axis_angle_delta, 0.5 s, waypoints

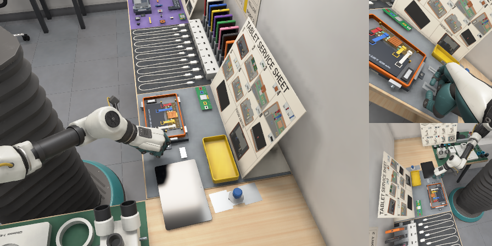R 261 -438 791, 5 -3 -100, 77 -63 6, 6, tips 18 32 106, 18 61 109, 7 45 63, -10 43 56, -22 42 51. Base. Camera -60 -851 1541, 48 43 -77, 65 -76 -2

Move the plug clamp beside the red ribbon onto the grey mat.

position: -0.7 -0.3 -3.3; rotation: -0.38 0.82 -0.43 0.1; gripper: 0.4; thumb: 0.0 0.0 -0.1; index: 0.0 0.0 -0.1; middle: 0.0 -0.1 0.1; ring: 0.0 0.0 0.0; little: 0.1 -0.1 0.1
